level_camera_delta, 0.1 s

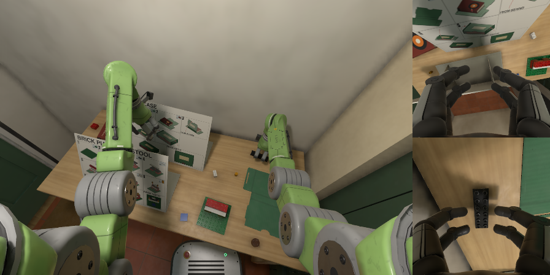R 291 831 476, 0 100 0, -46 0 -89, 42, tips 18 -29 130, 18 29 130, -18 29 131, -18 -29 131. L -237 558 416, 0 100 0, 87 0 -49, 41, tips 19 28 146, 18 -29 147, -18 -28 146, -18 28 146. Base. Head 0 55. Camera 864, 0 82 57, 100 0 0

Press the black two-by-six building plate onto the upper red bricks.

R500521500501500500501t500500500i500500500m500500500r500500500 L500500500500500500499t500499500i500500500m500500500r500500499 B500500500 E501500
